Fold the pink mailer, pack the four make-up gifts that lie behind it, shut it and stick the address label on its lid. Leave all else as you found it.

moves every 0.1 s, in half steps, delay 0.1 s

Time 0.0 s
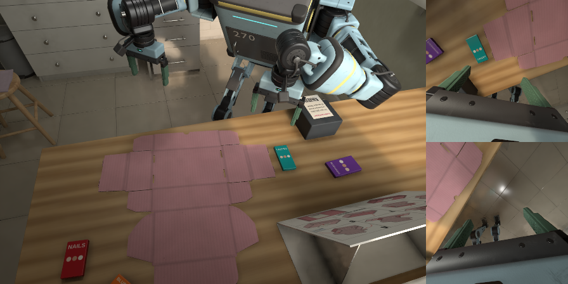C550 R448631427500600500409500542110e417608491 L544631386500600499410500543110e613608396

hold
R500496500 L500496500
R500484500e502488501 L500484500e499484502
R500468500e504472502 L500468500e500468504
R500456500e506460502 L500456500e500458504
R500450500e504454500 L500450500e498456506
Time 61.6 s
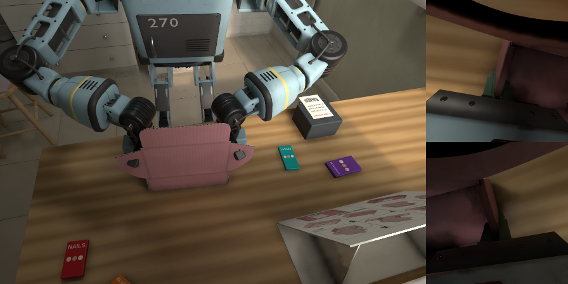C550 R454664361500600500401500487009e382598387 L509664367500600499401500488009e573591406

R500526500
hold
hold
R500514500502500501514e501498498 L500502500501500498515
R499498502502500501513 L499494502503500499513
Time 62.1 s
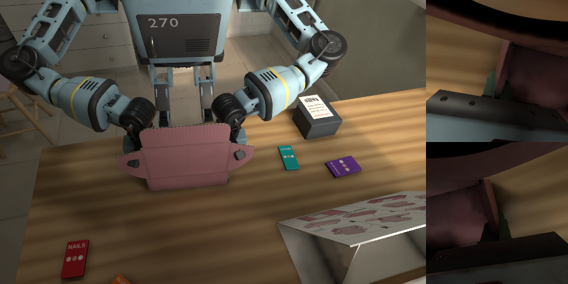C550 R454664361500600500401500486009e382598387 L509664367500600499401500488009e573591406

R500466500 L498462504502500501500
R501428498 L498430506501500503500
R501420503 L500422506e514458497
R500428500500500500477 L501428503502500501478
R501456498 L501456498
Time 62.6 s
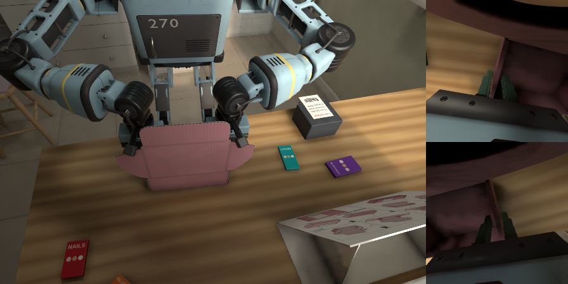C550 R454650362500600500401500486023e381592386 L509649368500600500401500488015e575586406

hold
R500506500 L500508500
R500514500 L500514500
R500518500 L500516500
R500516500 L500516500
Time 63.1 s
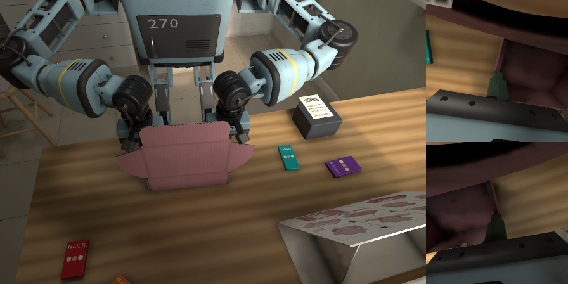C550 R454649362500600500401500487000e380590385 L509648368500600501401500488000e576583405

R500516500 L500514500
R498520499 L500518500
R498522499 L500520500
R498524499 L502522501
hold
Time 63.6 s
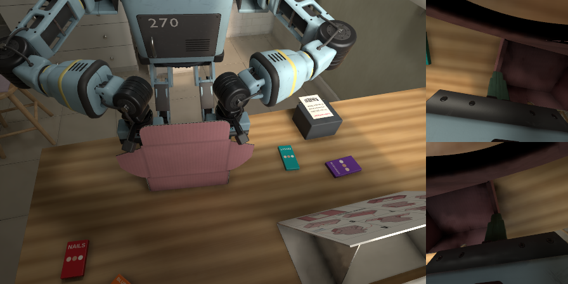C550 R454649362500600500401500486000e380591385 L509648368499600500401499488000e575584405

L502522501
hold
hold
R494518500500498500514e495500502 L504518502503502499514
R472488499500494500508e474482506 L518490510500502500509
